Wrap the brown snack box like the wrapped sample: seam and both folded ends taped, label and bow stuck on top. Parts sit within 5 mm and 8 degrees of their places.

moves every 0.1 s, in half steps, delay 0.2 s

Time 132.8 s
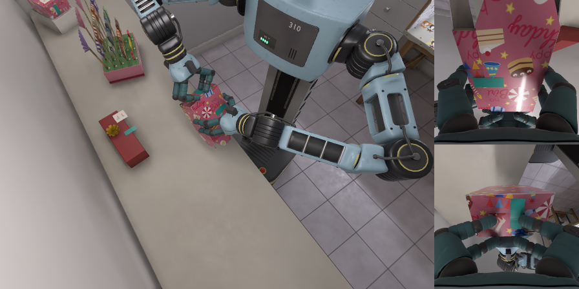C564 R490645363541585465567498574029t519479609i519524609m481519608r481481608e447620452 L499658357436550559433501426111t519561630i519433630m481434631r481561631e608630305

Lt500478504i499537506m499539505r499468503
Ri500499500m500503503
Rm500502503r500496503
Ri500498499
Ri500497499m500501503r500497503
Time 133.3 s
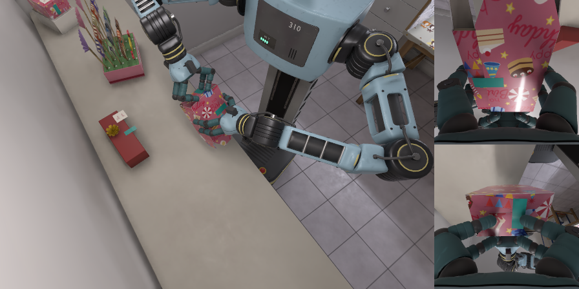C564 R490645363541584465567498574030t519479609i519526610m481524608r481477608e447620452 L499658357436550559433501426111t519561630i519433630m481434631r481561631e608630305

R502500501i500497499r500498503
R499496502i500497499m500501502r500498503
R499494504i500497500m500500502r500499503
R499492504
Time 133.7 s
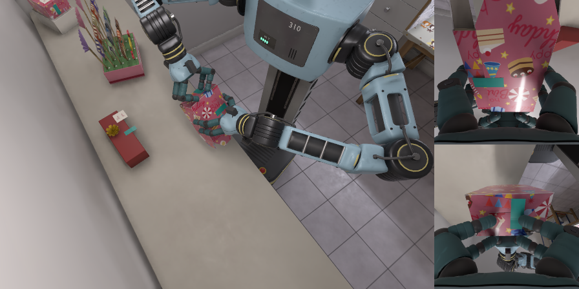C564 R490645363541584465567498574028t519479609i519523609m481523609r481477609e447620452 L499658357436550559433501426111t520561630i519434630m481434631r481561631e608630305

R499494504m500499501r500499502
Rm500499500
Rm500498498r500500501
Rr500501500
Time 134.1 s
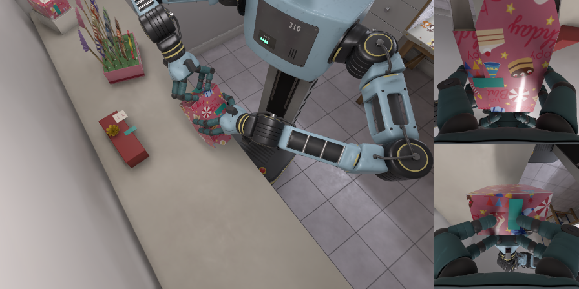C564 R490644363541585466567498574025t519479609i519520609m481523611r481477611e447619453 L499658357436550559433501426111t519561630i519434630m481434631r481561631e608630305

Rr500501499
Rr500502498
R500498500496500501500
R495498494490502499500i500501500
R490496491486504498500r500501499
R488496490484504497500
